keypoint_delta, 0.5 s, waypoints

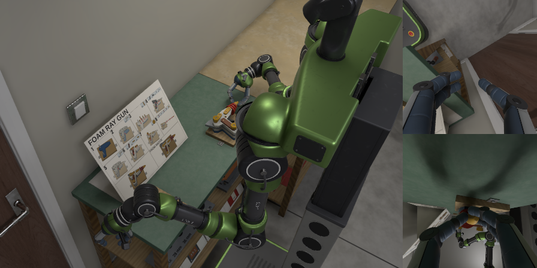R 197 1231 1356, -35 56 -75, 94 19 -29, 6, tips 0 -11 143, 12 5 144, -12 19 147. L -247 1144 596, -26 97 3, -89 -23 -39, 30, tips 0 24 146, 12 -24 146, -12 -23 146. Base. Camera 1281, 2 73 68, 100 -3 0

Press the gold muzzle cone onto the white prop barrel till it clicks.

R502503499503499499492496502t500506498i500499499m500485495 L499501498496498499504500503t500500500i500499500m500500500 B500500501
